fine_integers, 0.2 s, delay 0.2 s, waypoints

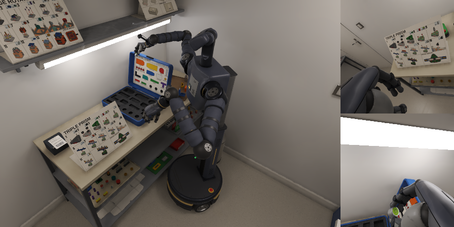R 394 -548 452, 50 -7 -86, 7 -99 12, 11, tips 15 34 123, 25 59 125, 7 59 125, -10 43 56, -22 42 51. L 438 204 388, -1 0 -100, -94 34 1, 21, tips 15 -29 125, 24 -65 125, 7 -65 125, -10 -41 66, -21 -39 60. Base. Camera 614 1096 1192, -23 -73 -64, -96 28 2
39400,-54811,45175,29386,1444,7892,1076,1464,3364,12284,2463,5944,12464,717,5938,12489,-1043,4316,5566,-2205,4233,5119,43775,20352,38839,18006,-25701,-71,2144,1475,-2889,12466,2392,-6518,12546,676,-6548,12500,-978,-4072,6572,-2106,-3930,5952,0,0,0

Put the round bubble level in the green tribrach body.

39377,-54802,45175,29382,1446,7896,0,1758,5837,11201,2172,4664,11966,581,4790,11962,-1066,4351,5542,-2165,4227,5119,43746,20337,38849,18076,-25650,-58,2242,1461,-2843,12488,2406,-6559,12494,677,-6534,12493,-980,-4071,6573,-2169,-3939,5898,1,0,2050
